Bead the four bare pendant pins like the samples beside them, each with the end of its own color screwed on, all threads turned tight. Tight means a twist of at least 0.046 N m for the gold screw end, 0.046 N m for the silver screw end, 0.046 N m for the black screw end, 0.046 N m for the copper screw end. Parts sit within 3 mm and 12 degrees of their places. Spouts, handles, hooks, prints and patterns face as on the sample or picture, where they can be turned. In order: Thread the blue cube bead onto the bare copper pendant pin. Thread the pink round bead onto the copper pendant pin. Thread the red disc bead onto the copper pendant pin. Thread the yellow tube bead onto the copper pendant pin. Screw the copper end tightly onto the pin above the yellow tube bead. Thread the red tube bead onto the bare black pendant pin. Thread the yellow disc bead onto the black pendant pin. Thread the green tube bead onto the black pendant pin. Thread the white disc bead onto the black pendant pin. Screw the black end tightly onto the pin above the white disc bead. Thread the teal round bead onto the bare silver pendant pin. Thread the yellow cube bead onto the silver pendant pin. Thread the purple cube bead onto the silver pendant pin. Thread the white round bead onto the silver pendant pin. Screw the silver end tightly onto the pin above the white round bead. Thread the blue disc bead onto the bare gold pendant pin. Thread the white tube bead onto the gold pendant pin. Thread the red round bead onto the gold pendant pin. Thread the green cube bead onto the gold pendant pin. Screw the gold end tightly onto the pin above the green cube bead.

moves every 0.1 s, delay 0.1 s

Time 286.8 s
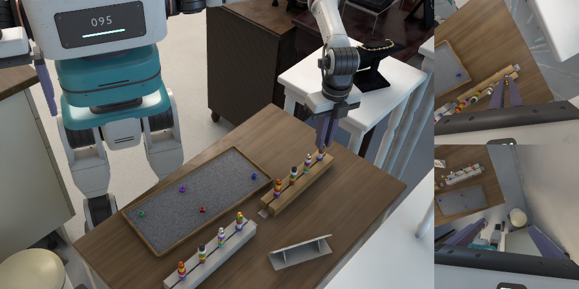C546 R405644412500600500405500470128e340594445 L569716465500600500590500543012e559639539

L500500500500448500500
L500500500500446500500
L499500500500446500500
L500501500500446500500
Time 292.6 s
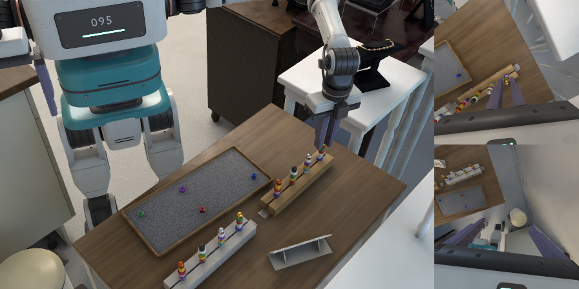C546 R405644412500600500405500470128e340594445 L569716465500600500591500541019e559639539

L500500500500447500500
L500500501500446500500
L500500500500446500500
L500500500500446500500e500498498
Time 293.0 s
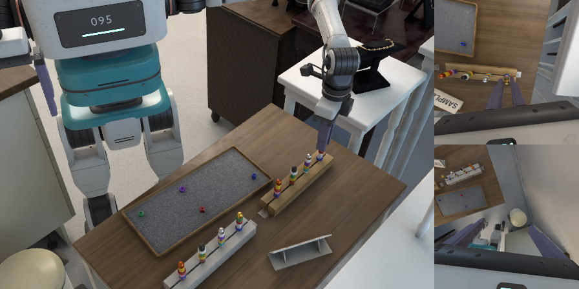C546 R405644412500600500405500470128e340594445 L569716465500600500533500594019e559640539

L500500500500446500500
L500500500500446500500
L500501500500446500500
L500500500500446500500
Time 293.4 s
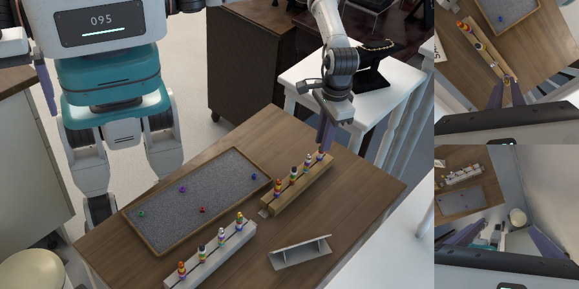C546 R405644412500600500405500470128e340593445 L569716465500600500452500588019e559639539

L500499500500446500500e499497501
L500500500500446500500
L500499499500446500500
L500500500500446500500
